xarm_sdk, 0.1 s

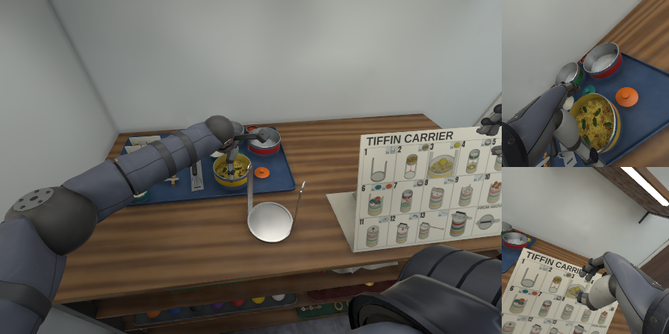R 208 -550 324, 35 -1 -94, 80 -52 30, 26, tips 15 26 124, 24 67 125, 6 67 125, -10 40 66, -21 39 59. L 601 -209 73, 0 -1 -100, -90 44 0, 96, tips 15 31 112, 21 -124 112, 4 -124 114, -13 -125 109, -30 -120 88. Head -26 44. Camera 124 -36 549, 64 -32 -70, -44 -90 0
right.set_servo_cartesian([208.0, -549.7, 323.6, 162.1, -9.9, 59.9])
right.set_gripper_position(231)
right.move_thumb(15.1, 25.8, 124.0)
right.move_index(24.0, 66.7, 125.4)
right.move_middle(6.0, 67.1, 125.0)
right.move_ring(-10.1, 40.2, 66.1)
right.move_little(-21.2, 38.9, 59.2)
left.set_servo_cartesian([601.2, -208.5, 73.5, -180.0, -0.4, -116.2])
left.set_gripper_position(850)
left.move_thumb(14.8, 30.6, 112.1)
left.move_index(21.0, -124.0, 112.1)
left.move_middle(3.9, -124.3, 113.6)
left.move_ring(-12.6, -124.9, 109.5)
left.move_little(-29.5, -120.3, 88.4)
head.move(-26.1, 44.3)

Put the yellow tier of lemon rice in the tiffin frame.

right.set_servo_cartesian([207.9, -549.8, 323.6, 162.1, -9.9, 59.9])
right.move_thumb(15.0, 25.4, 123.8)
right.move_index(24.4, 66.2, 125.3)
right.move_middle(6.1, 66.8, 125.8)
right.move_ring(-10.1, 40.3, 66.0)
right.move_little(-21.2, 39.2, 59.0)
left.set_servo_cartesian([600.9, -208.3, 56.3, -179.9, -0.4, -116.3])
left.move_thumb(14.8, 30.7, 111.3)
left.move_index(20.9, -124.2, 112.0)
left.move_middle(3.9, -124.4, 113.5)
left.move_ring(-12.6, -125.2, 109.4)
left.move_little(-29.4, -120.4, 88.2)
